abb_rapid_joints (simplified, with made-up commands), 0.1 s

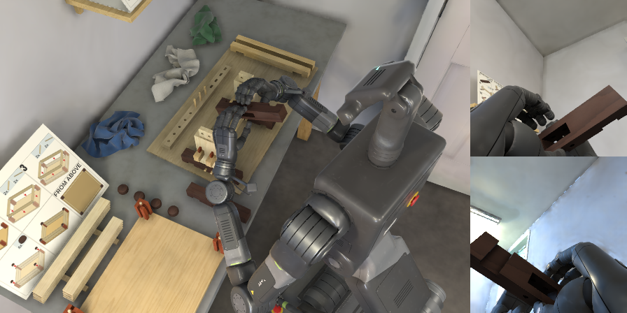R joints 24 10 -12 96 132 -64 -50, 410 -12 288, -25 97 -1, 35 10 93, 30, tips 15 24 124, 21 69 125, 4 70 125, -13 70 122, -28 66 110. L joints 8 23 -18 121 140 -27 -73, 390 31 291, 26 -97 0, -34 -9 -94, 42, tips 15 -18 125, 21 -76 126, 4 -75 126, -12 -76 121, -28 -78 109. Torso joints 291. Base. Camera -130 575 1223, 40 -38 -83, -72 -69 -3
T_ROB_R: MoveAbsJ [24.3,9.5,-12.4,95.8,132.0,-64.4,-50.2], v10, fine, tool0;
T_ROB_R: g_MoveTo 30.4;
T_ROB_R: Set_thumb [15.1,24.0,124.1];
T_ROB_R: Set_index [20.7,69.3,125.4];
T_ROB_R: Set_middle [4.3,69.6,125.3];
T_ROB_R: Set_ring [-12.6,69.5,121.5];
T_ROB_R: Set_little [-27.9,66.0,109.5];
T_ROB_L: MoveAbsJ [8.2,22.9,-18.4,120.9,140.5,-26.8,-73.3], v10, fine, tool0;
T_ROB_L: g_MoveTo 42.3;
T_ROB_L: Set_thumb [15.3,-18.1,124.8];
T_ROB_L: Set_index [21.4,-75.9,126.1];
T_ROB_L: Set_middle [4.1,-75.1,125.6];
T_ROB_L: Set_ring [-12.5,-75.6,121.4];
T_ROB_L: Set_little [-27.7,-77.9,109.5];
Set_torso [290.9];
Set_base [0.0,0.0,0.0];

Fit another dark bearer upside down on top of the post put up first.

T_ROB_R: MoveAbsJ [28.1,11.7,-14.4,95.3,130.0,-65.0,-48.9], v200, fine, tool0;
T_ROB_R: g_MoveTo 15.5;
T_ROB_R: Set_thumb [15.8,49.1,116.2];
T_ROB_R: Set_index [20.7,55.7,122.1];
T_ROB_R: Set_middle [3.9,61.9,123.1];
T_ROB_R: Set_ring [-12.3,66.7,120.8];
T_ROB_R: Set_little [-27.9,65.9,109.5];
T_ROB_L: MoveAbsJ [6.0,28.1,-13.0,123.2,140.1,-29.9,-69.1], v300, fine, tool0;
T_ROB_L: g_MoveTo 42.8;
T_ROB_L: Set_thumb [15.3,-18.3,124.8];
T_ROB_L: Set_ring [-12.4,-75.7,121.4];
T_ROB_L: Set_little [-27.8,-78.0,109.5];
Set_torso [292.0];
Set_base [0.1,0.0,0.0];
